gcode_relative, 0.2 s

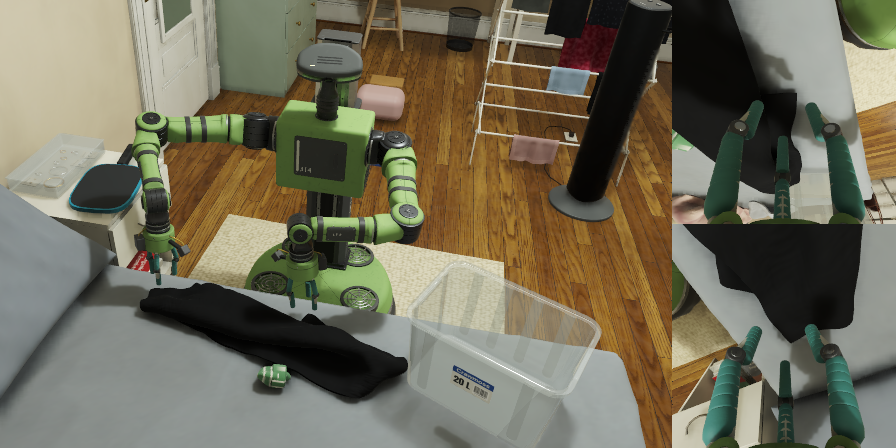R 474 -369 71, 13 2 -99, 98 17 13, 58. L 484 44 72, 7 11 -99, -100 3 -7, 56. Camera 1692 280 1222, -80 -11 -58, -18 98 6

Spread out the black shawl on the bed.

G4 P0
